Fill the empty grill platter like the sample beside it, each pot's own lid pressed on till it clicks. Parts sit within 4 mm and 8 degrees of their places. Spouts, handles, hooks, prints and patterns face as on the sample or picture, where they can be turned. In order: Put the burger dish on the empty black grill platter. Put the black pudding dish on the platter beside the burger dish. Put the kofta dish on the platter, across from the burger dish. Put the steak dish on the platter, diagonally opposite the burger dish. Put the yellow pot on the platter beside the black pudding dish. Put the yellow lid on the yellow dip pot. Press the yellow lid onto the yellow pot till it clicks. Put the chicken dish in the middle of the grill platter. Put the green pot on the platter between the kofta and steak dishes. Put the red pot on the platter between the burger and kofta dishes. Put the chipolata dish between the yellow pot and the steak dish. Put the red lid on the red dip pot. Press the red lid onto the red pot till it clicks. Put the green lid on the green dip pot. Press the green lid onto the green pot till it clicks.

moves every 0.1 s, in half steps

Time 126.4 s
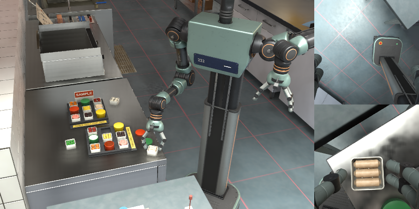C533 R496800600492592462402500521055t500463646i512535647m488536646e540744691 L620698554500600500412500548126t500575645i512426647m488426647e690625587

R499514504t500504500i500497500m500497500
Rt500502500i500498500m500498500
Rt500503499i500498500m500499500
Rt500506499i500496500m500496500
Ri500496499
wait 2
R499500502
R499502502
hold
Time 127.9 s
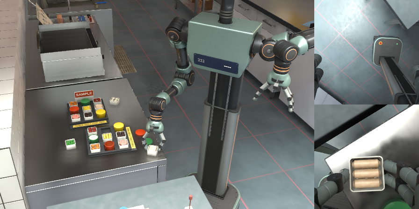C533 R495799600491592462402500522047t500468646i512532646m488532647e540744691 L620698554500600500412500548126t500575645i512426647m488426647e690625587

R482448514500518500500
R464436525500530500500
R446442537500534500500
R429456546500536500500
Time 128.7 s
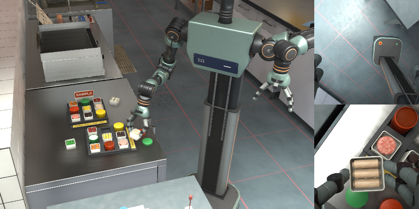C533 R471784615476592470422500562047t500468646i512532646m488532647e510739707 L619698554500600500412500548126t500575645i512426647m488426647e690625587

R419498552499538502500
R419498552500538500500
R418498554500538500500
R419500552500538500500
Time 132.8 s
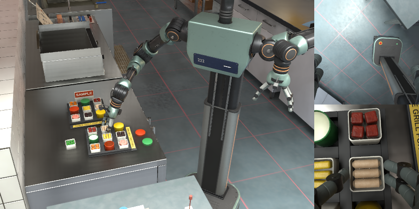C533 R430798640463593491477500597050t500466646i512534647m488533647e480720716 L619698554500600500412500548126t500575645i512426647m488426647e690625587

R499488502m500502500
R499478502
R506468502501500498500t500496500i500504500m500504500
R531464500504490493500t500495500i500505500m500506500
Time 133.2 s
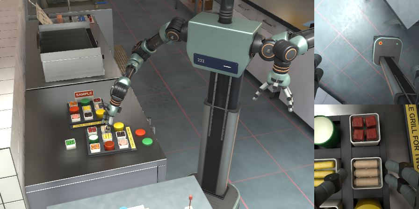C533 R430794640464593491476500597056t500463646i512536647m488536647e477716717 L619698554500600500412500548126t500575645i512426647m488426647e690625587

R558466502508480488500i500505500m500505500
R579476501509474484500
R591488503510472480500
R595494502510472480500
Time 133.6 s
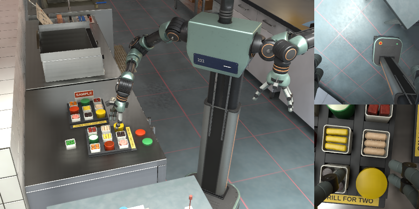C533 R445790641475597492460498592065t500459646i512540647m488540647e475711720 L619698554500600500412500548126t500575645i512426647m488426647e690625587

R598498501510470480500
R598500501512470480500
R593504501512470480500
R587508500509472482500
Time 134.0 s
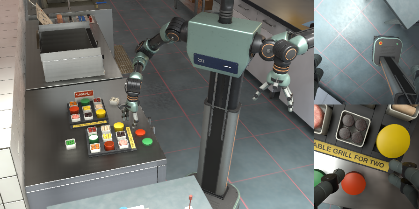C533 R466790641490599496441497581065t500459646i512541647m488540647e484719721 L619698554500600500412500548126t500575645i512426647m488426647e690625587

R575514500507476483500
R552512500506484487500
R533510501504490493500
R514506502
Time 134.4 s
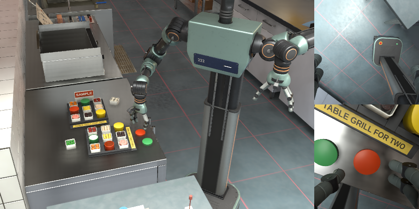C533 R478793641499600500431500572065t500459646i512541647m488540647e495728718 L620698554500600500412500548126t500575645i512426647m488426647e690625587

hold
hold
hold
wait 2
R498500501
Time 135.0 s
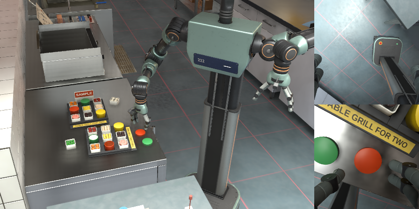C533 R478793641500600500431500572065t500459646i512541647m488540647e496728718 L619698554500600500412500548126t500575645i512426647m488426647e690625587

hold
hold
R499498502
hold
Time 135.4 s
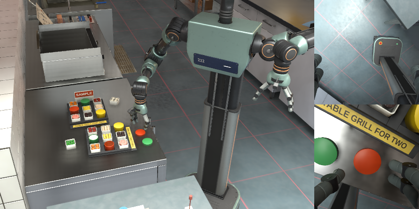C533 R478793641500600500431500572065t500459646i512541647m488540647e496728718 L619698554500600500412500548126t500575645i512426647m488426647e690625587

R501500502
R501508502
R501518502
R499528502
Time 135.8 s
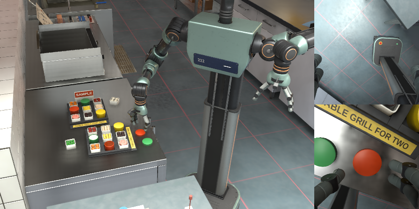C533 R478796641500600500431500572065t500459646i512541647m488540647e497729718 L619698554500600500412500548126t500575645i512426647m488426647e690625587

R499536502
R500538500
R502534501t500504500i500496500m500496500
R501524502t500511500i500489500m500489500
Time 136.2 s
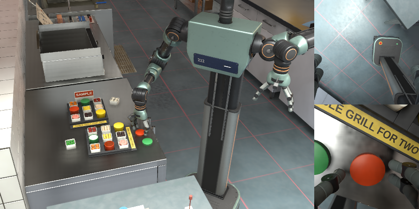C533 R478803641500600500431500572061t500460646i512539647m488539647e503733716 L619698554500600500412500548126t500575645i512426647m488426647e690625587

R501514502t500504500i500497500m500497500
R499506502t500502500i500498500m500498500
Rt500501500i500499500m500499500
Rt500506499i500496500m500496500
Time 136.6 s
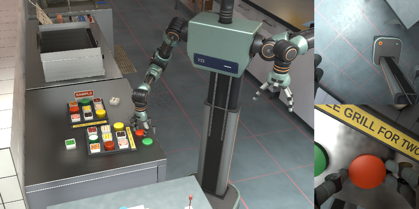C533 R478805641500600500431500572053t500465646i512535647m488535647e504733715 L620698554500600500412500548126t500575645i512426647m488426647e690625587

Rt500508498i500494499m500494499
hold
R501498502m500494499
R501492502i500495499
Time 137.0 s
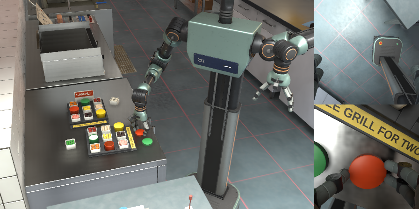C533 R478805641500600500431500572050t500467645i512534647m488533647e504733715 L619698554500600500412500548126t500575645i512426647m488426647e690625587

R499480502501498498500
R496466499500496500500
R487442488500492500500
R472426475500490500500
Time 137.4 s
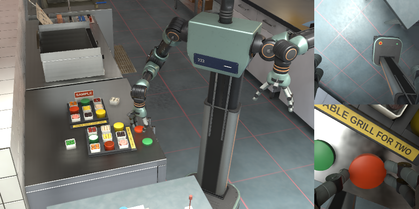C533 R476796639500600500428500569050t500467645i512533646m488533647e499731716 L620698554500600500412500548126t500575645i512426647m488426647e690625587

R450430457500488500500
R433450444500486500500
R425472435500486500500
R420484430500486500500
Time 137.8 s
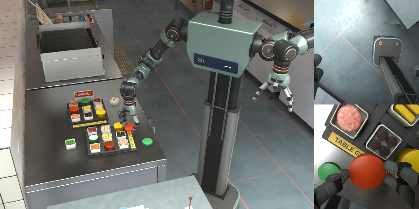C533 R462787627500600500421500562050t500467645i512533646m488533647e487731705 L619698554500600500412500548126t500575645i512426647m488426647e690625587

R418492429500486500500
R422496432500486500500
R430498439499488502500
R438498447499490502500
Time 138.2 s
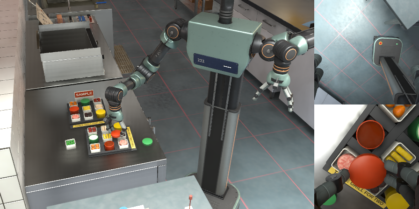C533 R446786613500600500416500554050t500467645i512533646m488533647e483735685 L619698554500600500412500548126t500575645i512426647m488426647e690625587

R455498462499492502500
R473498478
R488498490499498502500
hold
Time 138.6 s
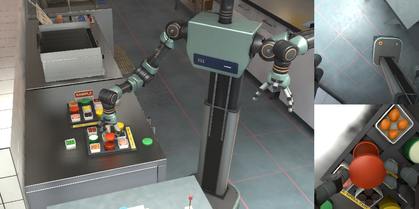C533 R440786608500600500414500551050t500467645i512533646m488533647e481735676 L619698554500600500412500548126t500575645i512426647m488426647e691625587

hold
hold
hold
R499502498
R496506493
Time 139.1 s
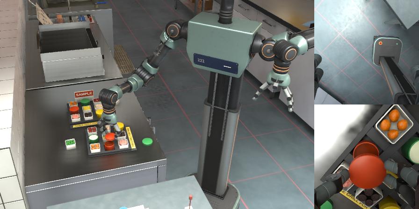C533 R440786608500600500414500551050t500467645i512533646m488533647e482735675 L619698554500600500412500548126t500575645i512426647m488426647e691625587

R494508490
R494512490
R494520490
R496526491
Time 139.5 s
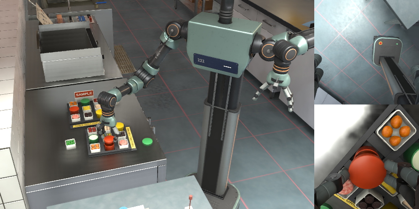C533 R439789605500600500414500552050t500467645i512533646m488533647e482735672 L619698554500600500412500548126t500575645i512426647m488426647e691625587

R499524496
R500520500
R499514502
R501512502
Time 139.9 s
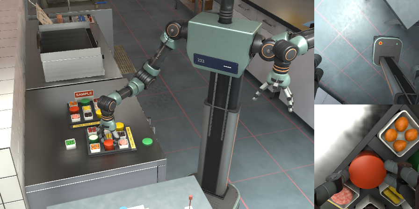C533 R439794604500600500414500552050t500467645i512533646m488533647e484736670 L619698554500600500412500548126t500575645i512426647m488426647e691625587

R501508502
R501506502
hold
hold
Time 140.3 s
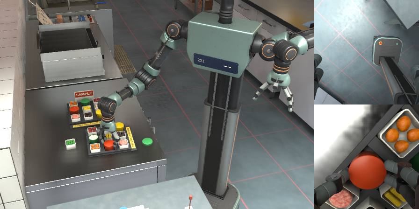C533 R439796604500600500414499551050t500466645i512534647m488533647e484736670 L619698554500600500412500548126t500575645i512426647m488426647e691625587

Rt500504500i500497500m500496500
R499498502t500501500i500499500m500499500
Rt500499500i500501500m500501500
R499496502t500498500i500502500m500502500
R501494502t500497500i500504500m500504500
R501488502
R501482502t500498500i500502500
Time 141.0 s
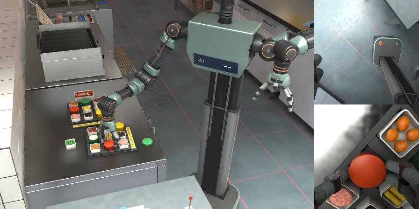C533 R439795604500600500414500552056t500463645i512537647m488537647e484736670 L619698554500600500412500548126t500575645i512426647m488426647e691625587

R502478501t500504500i500495500m500495500
R502482501t500512500i500488500m500488500
R500488500t500512500i500488500m500488500
Rt500512500i500488500m500488500
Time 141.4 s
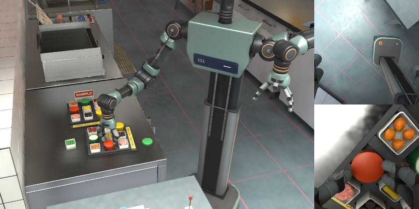C533 R439791604500600500414500551039t500472646i512528647m488528647e483735670 L619698554500600500412500548126t500575645i512426647m488426647e691625587

R499500502t500501500i500499500m500499500
R501504502t500506499i500496499m500495499
R501508502t500505500i500495500m500495500
R501518502t500505500i500495500m500495500
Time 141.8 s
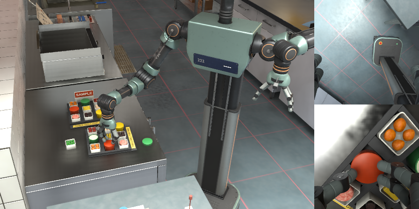C533 R439792604500600500414500551026t500479645i512522646m488522646e483735670 L619698554500600500412500548126t500575645i512426647m488426647e691625587

R501526502i500496500m500496500
R501536502502500501500t500504499m500497499
R501546502t500508497i500494498m500494498
R499546502t500512496i500491497m500490497
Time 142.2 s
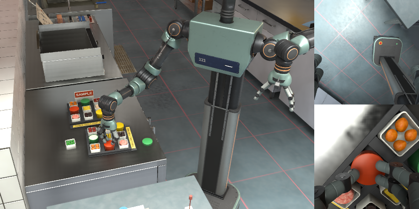C533 R439793604498600500414498551022t500481644i512522646m488520646e484735668 L621698555499600500412500548126t500575645i512426647m488426647e690625587

R497546503
hold
hold
hold
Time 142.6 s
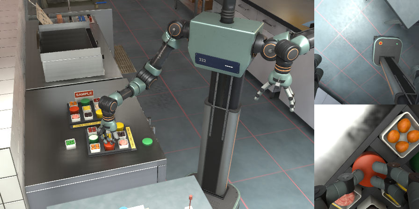C533 R439794603498600500414499551009t500488641i512516643m488512643e484736668 L621698555500600500412500548126t500575645i512426647m488426647e690624587

hold
R498522508
R500504506
R500490506t500501501i500498501m500501501
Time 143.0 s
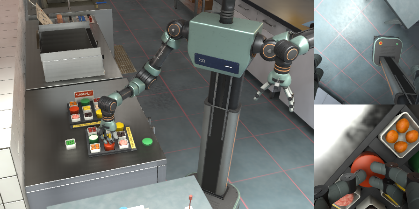C533 R439794603499600501414499551003t500491641i512513643m488510643e484736669 L620699554500600500412500548126t500575645i512426647m488426647e690625587

R506478508t500499502i500499502m500502502
R535468516t500491503i500507503m500508503
R567468527t500478504i500519503m500520503
R590478534498500499500t500471503i500525502m500526502
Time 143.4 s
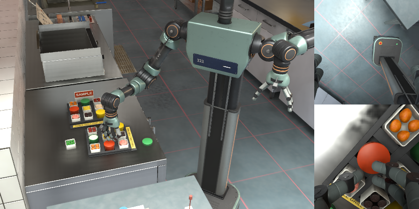C533 R445789606499600501414499551019t500483644i512519646m488518646e486737675 L619698554500600500412500548126t500575645i512426647m488426647e691625587

R596490534t500475502i500522501m500522501
R600498535
R596500534t500494500
R598504534
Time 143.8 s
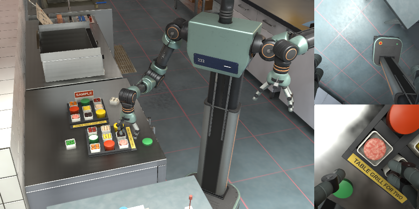C533 R466788613499600500414499552064t500459646i512540647m488539647e498742685 L619698554500600500412500548126t500575645i512426647m488426647e690625587

R600510535
R591516532
R575518528
R551518519
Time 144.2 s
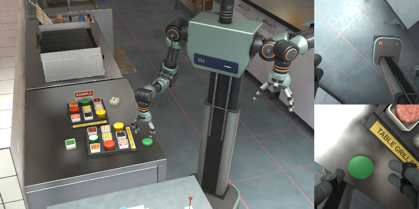C533 R485791620499600500414499552065t500458646i512541647m488540647e517745691 L620698554500600500412500548126t500575645i512426647m488426647e690625587

R528516512
R513510506
hold
hold
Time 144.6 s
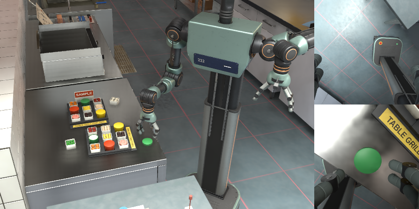C533 R489793621499600500414499552065t500458646i512541647m488540647e523745692 L619698554500600500412500548126t500575645i512426647m488426647e690625587

hold
hold
R499508504
R499518504
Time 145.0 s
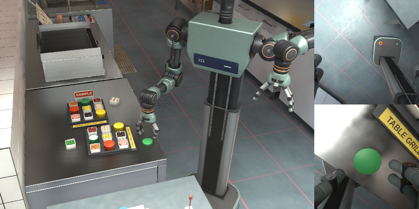C533 R488794621499600500414499552065t500458646i512541647m488540647e523745692 L620698554500600500412500548126t500575645i512426647m488426647e690625587

R499530502
R499538502
R499538502498500499500
R499534502t500504500i500496500m500496500
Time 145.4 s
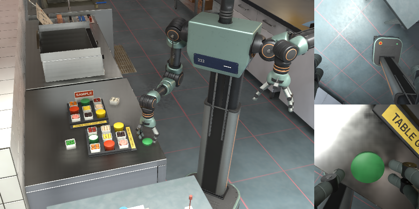C533 R488802621500600500414500552065t500458646i512541647m488540647e524745692 L620698554500600500412500548126t500575645i512426647m488426647e690625587

R499524502t500511500i500489500m500489500
R501516504t500504500i500497500m500497500
R499506502t500502500i500498500m500498500
Rt500501500i500499500m500499500
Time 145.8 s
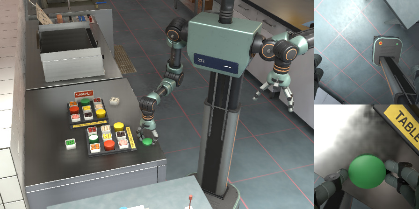C533 R488805621500600500414500552054t500464646i512535647m488535647e524745692 L620698554500600500412500548126t500575645i512426647m488426647e690625587

R499500502t500506499i500496499m500496499
Rt500508498i500494499m500494499
hold
R501498502
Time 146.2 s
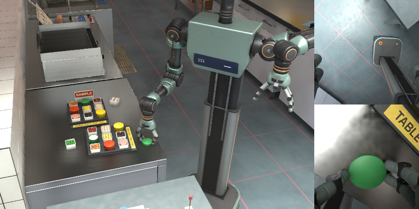C533 R488805621500600500414500552050t500467645i512534646m488534646e524745692 L620698554500600500412500548126t500575645i512426647m488426647e690625587

R501492502t500505499
R499480502
R495466503
R481446503
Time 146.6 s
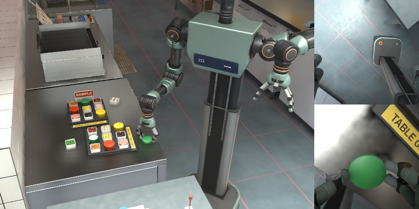C533 R488800621500600500414500552050t500466645i512533646m488534646e523745693 L620698554500600500412500548126t500575645i512426647m488426647e690625587

R460430503
R435434502
R414450503
R401470503
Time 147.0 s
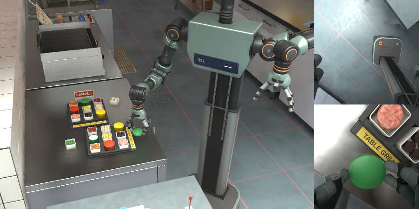C533 R473788621500600500414500551050t500466645i512533646m488534646e504742695 L620698554500600500412500548126t500575645i512426647m488426647e690625587

R398482502
R395490504
R397494504
R399498503
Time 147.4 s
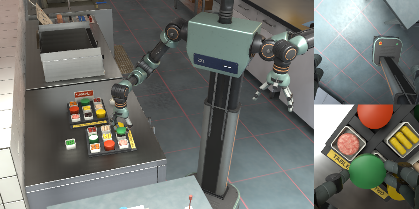C533 R451786621500600500414500552050t500466645i512533646m488533646e484733695 L619698554500600500412500548126t500575645i512426647m488426647e690625587

R394498501
R398498502
R399498503
R405498504
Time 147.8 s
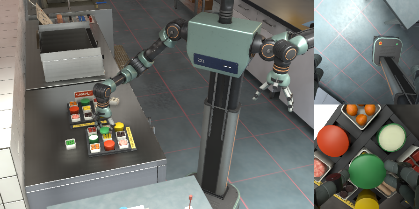C533 R429786621501600500414501552050t500466645i512533646m488533646e474727689 L619698554500600500412500548126t500575645i512426647m488426647e690625587

R420498502
R443498503
R466498503
R485498502
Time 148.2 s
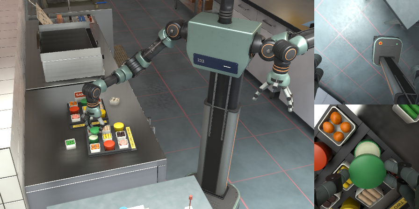C533 R418786621500600500414501552050t500466645i512533646m488533646e469725683 L619698554500600500412500548126t500575645i512426647m488426647e691625587

hold
hold
hold
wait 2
R504498501
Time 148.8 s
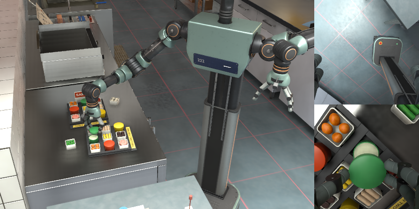C533 R418786621500600500414500552050t500466645i512533646m488533646e469725682 L619698554500600500412500548126t500575645i512426647m488426647e691625587

hold
hold
hold
R499500498
R496504493
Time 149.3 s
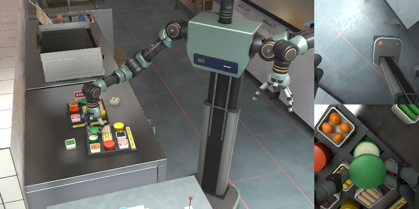C533 R418786621500600500414500552050t500466645i512533646m488533646e469725682 L619698554500600500412500548126t500575645i512426647m488426647e691625587

R495508488
R495512488501500502500
R495518488
R496524491
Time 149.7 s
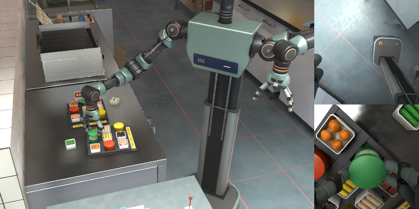C533 R417789618499600500414499551050t500466645i512533646m488533646e470726677 L619698554500600500412500548126t500575645i512426647m488426647e690625587

R499526496
R498520499
R501514502
R501510502
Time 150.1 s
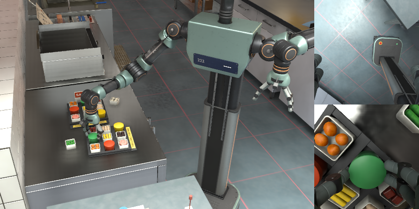C533 R416794617499600500414499552050t500466645i512533646m488534646e472727675 L619698554500600500412500548126t500575645i512426647m488426647e691625587

R501508502
R502506501
hold
R501500502
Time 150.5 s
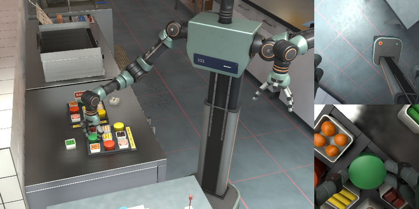C533 R416796617499600500414499552050t500466645i512533646m488533646e472727674 L619698554500600500412500548126t500575645i512426647m488426647e691625587

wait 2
Rt500504500i500496500m500496500
R499498502t500501500i500499500m500499500
Rt500499500i500501500m500501500
R501496502t500498500i500502500m500502500
R501492502t500497500i500504500m500504500
R502488501
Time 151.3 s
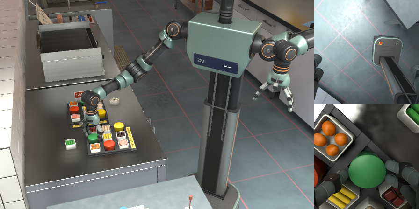C533 R416795617499600500414499551056t500463645i512536647m488536646e472727674 L619698554500600500412500548126t500575645i512426647m488426647e691625587

R502482501t500498500i500502500m500502500
R502476501t500504500i500495500m500495500
R502480501t500512500i500488500m500488500
R502488501t500512500i500488500m500488500
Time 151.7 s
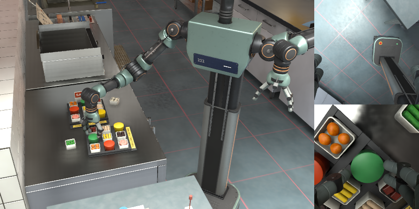C533 R416791617499600500414499552044t500470646i512530647m488530647e471727676 L619698554500600500412500548126t500575645i512426647m488426647e691625587

R502496501t500512500i500488500m500488500
R500500500t500502500i500499500m500499500
R500504500t500505499i500496499m500497499
R502508501t500503500i500496500m500497500
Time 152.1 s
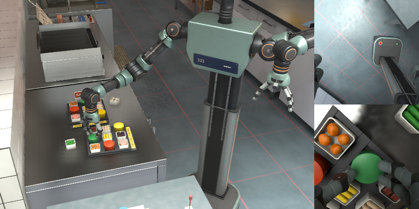C533 R416792617499600500414499552030t500477645i512524646m488524646e471727675 L619698554500600500412500548126t500575645i512426647m488426647e691625587

R501518502t500505500m500495500
R501526502i500496500
R501534502t500501500i500499500m500499500
R503546503t500507498i500495499m500496499
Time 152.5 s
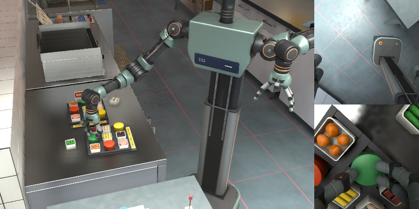C533 R416793617498600500414498551025t500479645i512521646m488522646e471727674 L621698555499600500412500548126t500575645i512426647m488426647e690625587

R501546504t500511496i500491498m500492498
R501546504t500513496i500489497m500490498
hold
Rt500507499i500494499
